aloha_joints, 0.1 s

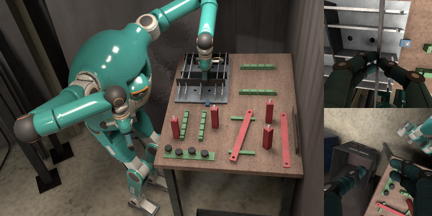R joints 25 111 17 131 -61 92 99, 310 -322 258, 0 0 -100, -68 73 0, 39, tips 0 -29 146, 12 27 147, -12 27 147. L joints 99 85 -83 135 -85 82 1, 340 253 117, -8 8 -99, 34 -94 -10, 0, tips 0 8 145, 12 -7 146, -12 -8 146. Torso joints 435. Base. Camera 977 -945 1267, -44 57 -69, 86 50 -14
[1.736, 1.476, -1.442, 2.350, -1.479, 1.431, 0.024, 0.00, 0.000, 0.008, 0.145, 0.012, -0.007, 0.146, -0.012, -0.008, 0.146, 0.428, 1.943, 0.298, 2.294, -1.061, 1.603, 1.719, 0.31, 0.000, -0.029, 0.146, 0.012, 0.027, 0.147, -0.012, 0.027, 0.147, 0.435, 0.000, 0.000, 0.000]

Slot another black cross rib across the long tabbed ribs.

[1.721, 1.474, -1.445, 2.344, -1.486, 1.417, 0.015, 0.00, 0.000, -0.023, 0.124, 0.012, 0.018, 0.132, -0.012, 0.016, 0.132, 0.428, 1.940, 0.298, 2.295, -1.062, 1.605, 1.720, 0.31, 0.000, -0.029, 0.146, 0.012, 0.028, 0.147, -0.012, 0.028, 0.147, 0.435, 0.000, 0.000, 0.000]
